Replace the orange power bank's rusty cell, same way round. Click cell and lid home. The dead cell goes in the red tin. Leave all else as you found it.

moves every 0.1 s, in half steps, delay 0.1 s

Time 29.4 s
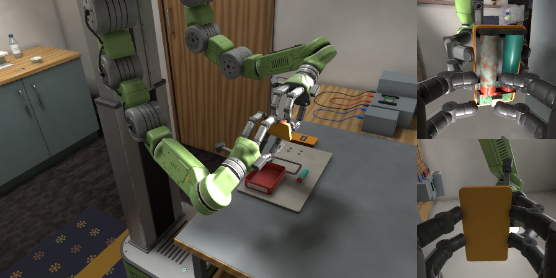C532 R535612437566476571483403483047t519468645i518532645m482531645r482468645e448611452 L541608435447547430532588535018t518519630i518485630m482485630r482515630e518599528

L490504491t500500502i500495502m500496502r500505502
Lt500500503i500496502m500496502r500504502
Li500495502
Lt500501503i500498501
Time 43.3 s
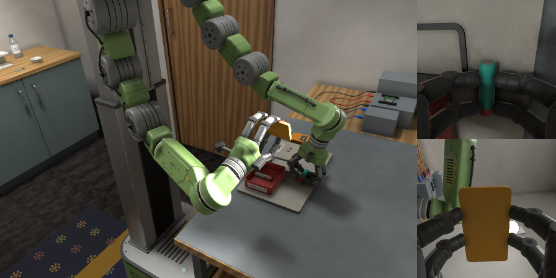C532 R535612437566476571483403483047t517468645i518531645m482531645r482468645e448611452 L571685475480597514578524443012t519514630i518486631m482486631r482515631e529600516

L497438499500498500500
L495406498495488504500
L491386493491474508500
L485388491486460517500e512486528
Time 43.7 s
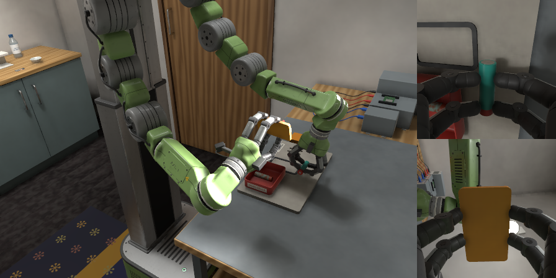C532 R535612437566476571483403483047t517468645i518531645m482531645r482468645e448611452 L571670474478597510581524447012t519514630i518486631m482486631r482515631e527601520

L482400488484450524500
L483410486484446529500
L479416483485446531500
L477420482487448534500
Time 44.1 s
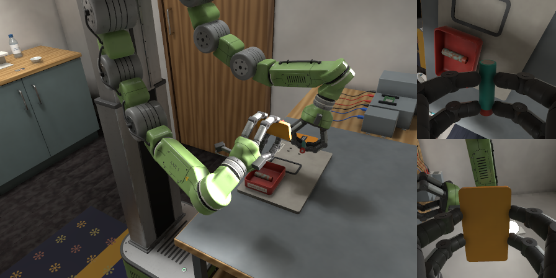C532 R535612437566476571483403483047t517468645i518531645m482531645r482468645e449611452 L567648471463592487591533476012t519514630i518486631m482486631r482515631e528595525

L474420481488448538500
L473422479490450542500
L473424479490452543500
L473424477493456544500
